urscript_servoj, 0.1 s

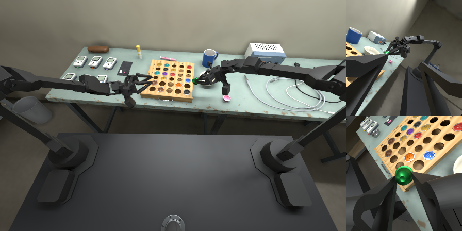R joints 35 7 109 48 32 129, 414 -120 985, 28 68 -68, 82 -54 -21, 27. L joints 34 4 133 129 67 52, 332 112 1058, 18 -98 11, -93 -13 34, 59. Camera -137 1 1493, 55 1 -84, 1 -100 0
servoj([0.6190, 0.1142, 1.8979, 0.8454, 0.5519, 2.2560]) # right
rq_move(152) # right
servoj([0.5921, 0.0669, 2.3241, 2.2528, 1.1649, 0.9078]) # left
rq_move(27) # left

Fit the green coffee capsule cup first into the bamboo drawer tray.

servoj([0.6145, 0.1093, 1.9433, 1.1679, 0.5122, 1.9654]) # right
rq_move(169) # right
servoj([0.6031, 0.1206, 2.2814, 2.3015, 1.1832, 1.0155]) # left
